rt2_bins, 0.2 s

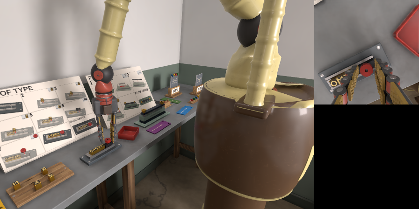R 481 298 910, 1 0 -100, -40 -92 -1, 33. Base. Camera -107 710 1332, 57 -73 -36, -78 -62 2

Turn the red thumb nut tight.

0 128 128 128 127 129 219 230 128 128 128
